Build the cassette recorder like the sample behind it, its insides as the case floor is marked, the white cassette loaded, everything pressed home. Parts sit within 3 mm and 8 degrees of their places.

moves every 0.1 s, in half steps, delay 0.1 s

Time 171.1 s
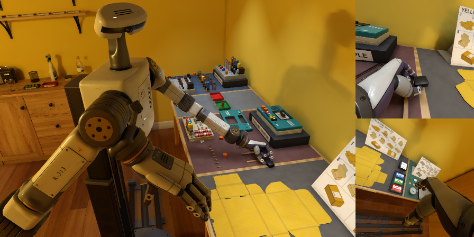C529 R492600344500600500599500484096t515488623i521606624m504606625r487607622l472604602e409608344 L606719522537566435409512461015t516475625i515432626m507457574r490460566l478461560e501653576

Lt500486496i502514496m500500497r500500497l501500497
L500502500t500482495i502517495
L500500500t500485496i502514496m500500497r500500497l501500497
L500496500t499491498i501509498m500500497r500500497l501500497
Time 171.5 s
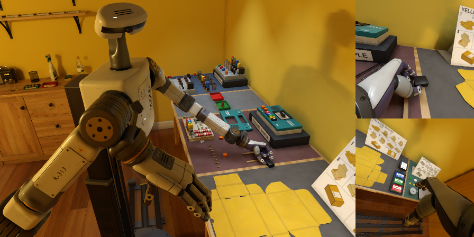C529 R492600344500600500599500484096t515488623i521606624m504606625r487607622l472604602e409608344 L606719522537566435409512461013t517474624i515434625m507457571r490460563l479461557e501653576

L500490500t499493499i501507499m500500497r500500497e500496507
L500484500m500500497r500500497l500500498e501492510
L499478502502500501500t500492498m500500497r500500497l500500498e504482519
L493474507504502501500m500500497l500499498e507472529
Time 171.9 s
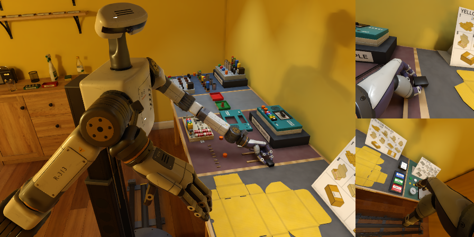C529 R492600344500600500599500484096t515488623i521606624m504606625r487607622l472604602e409608344 L606717522537566435409512461014t516474625i515433626m507456567r491460560l479461554e501652577

L479476517511502502500
L462478532518502505500t501491498i502509498m500499498r499499499l500499499
L442476548526502508500t501490498i502510497l500499499
L423478562534504511500t501488497i502512496m500499498r500499499
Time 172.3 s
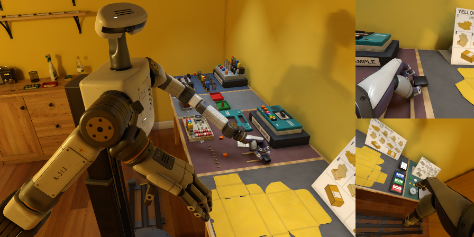C529 R492600344500600500599500484096t515488623i521606624m504606625r487607622l472604602e409608344 L602713525536571439408514462014t516474624i515433626m507456565r490460558l479460552e502644585

L411480568540504512500t501486496i501513496r500499499l500499499
L407482575543504512500t502484496i502514496r500499499
L405482574543504512500t502482495i502516495r500499499e469424557
L408484573543504512500r500499499
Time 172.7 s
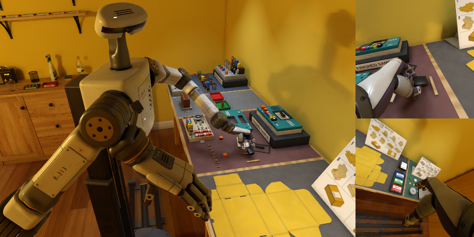C529 R492600344500600500599500484096t515488623i521606624m504606625r487607622l472604602e409608344 L583709541528588463406517469014t516474624i515434625m507455563r490458557l478459551e497629600

L408482573545504511500
L406484572545506511500r499499499
L406482572544506510500
L405484574544504510500
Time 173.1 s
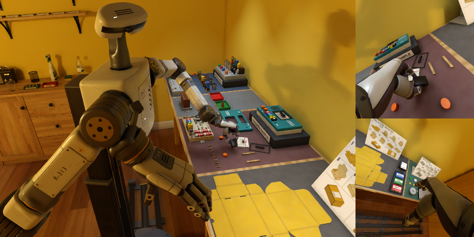C529 R492600344500600500599500484096t515488623i521606624m504606625r487607622l472604602e409608344 L563706557521597491404518477014t516474624i515434625m507455563r490457556l478458551e490616609

L408484573544504510500
L408486573544504510500
L408486573544504510500
L406488572545504508500
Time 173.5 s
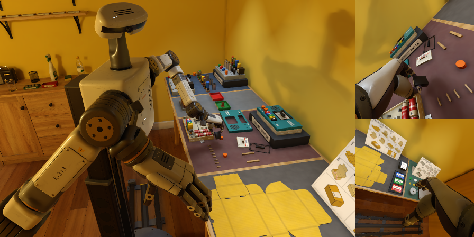C529 R492600344500600500599500484096t515488623i521606624m504606625r487607622l472604602e409608344 L544702573515597520403518485014t516474624i515434625m507455563r489457556l478458551e481607614

L406488572543504507500
L406488572543502507500
L412490571543502507500
L414492568540502508500
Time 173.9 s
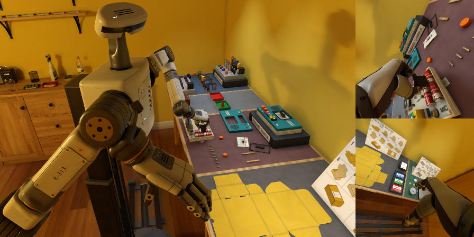C529 R492600344500600500599500484096t515488623i521606624m504606625r487607622l472604602e409608344 L525699589511587548402516492014t516474624i515434625m507455563r489457556l478458551e475600616

L428498558534504506500
L444506544527502506500t501485496i502513496
L465518527518500502500t501487497i502511497
L481524514511500502500t500492499i501506499
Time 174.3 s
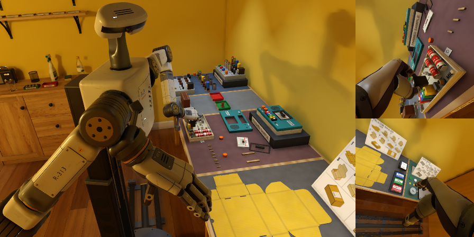C529 R492600344500600500599500484096t515488623i521606624m504606625r487607622l472604602e409608344 L512699600508575566401513497014t516474624i515434625m507455563r489457556l478458551e473598617

L494524506
L499522502
L500516500i501508498m500500501
L500510500
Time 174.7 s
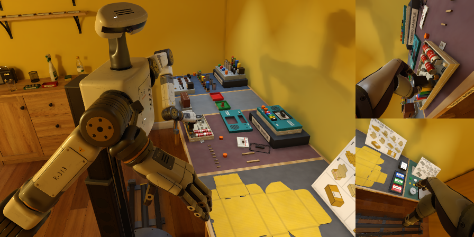C529 R492600344500600500599500484096t515488623i521606624m504606625r487607622l472604602e409608344 L510703602508573568401513498015t516474625i515433625m507455563r489457556l478458551e474603616

L500504500
L500502500
hold
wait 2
L501502503498498503500
